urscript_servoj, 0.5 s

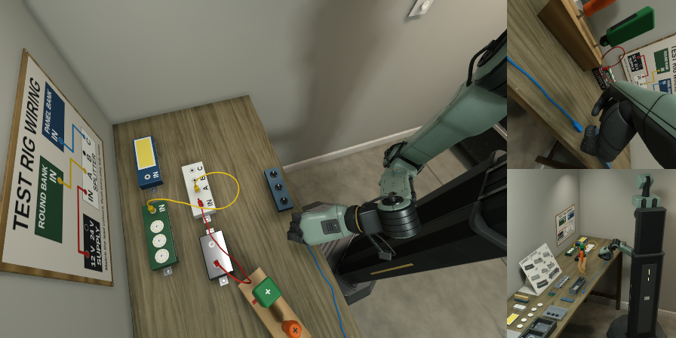R joints -90 -17 141 -40 -98 8, 221 277 53, 40 -25 -88, 54 84 0, 12, tips 22 35 128, 23 78 130, 8 52 89, -13 48 79. Torso joints 672. Base. Camera 236 548 738, 27 -41 -87, -79 -62 5
servoj([-1.5790, -0.2952, 2.4568, -0.7056, -1.7150, 0.1367])
rq_move(229)
set_thumb([0.022, 0.035, 0.128])
set_index([0.023, 0.078, 0.130])
set_middle([0.008, 0.052, 0.089])
set_ring([-0.013, 0.048, 0.079])
set_torso([0.672])
set_base([0.000, 0.000, 0.0000])

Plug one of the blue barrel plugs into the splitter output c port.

servoj([-1.7198, -0.2823, 2.2868, -0.9751, -1.7320, 0.1339])
rq_move(228)
set_thumb([0.022, 0.034, 0.129])
set_middle([0.008, 0.052, 0.090])
set_base([0.000, 0.000, 0.0001])
